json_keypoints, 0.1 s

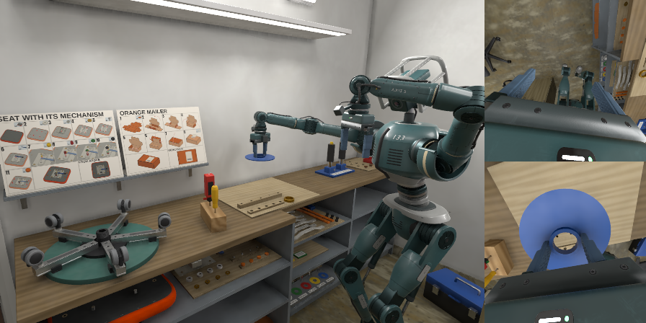R 533 -486 1032, -1 0 -100, -92 -39 1, 57. L 431 213 1202, 0 0 -100, 0 -100 0, 110. Base. Camera 1028 1051 1408, -24 -94 -25, -97 25 1
{"right": {"points": [534.2, -485.7, 1152.3, 568.7, -471.3, 1031.9, 497.4, -501.4, 1032.7]}, "left": {"points": [430.9, 213.0, 1321.8, 430.9, 148.0, 1201.8, 430.8, 278.0, 1201.8]}, "base": [0.0, 0.0, 0.000]}

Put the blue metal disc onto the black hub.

{"right": {"points": [551.6, -455.6, 1183.3, 581.9, -443.0, 1063.0, 519.6, -469.4, 1063.6]}, "left": {"points": [430.4, 213.1, 1322.0, 430.5, 148.1, 1202.1, 430.4, 278.1, 1202.0]}, "base": [0.2, 0.1, 0.000]}
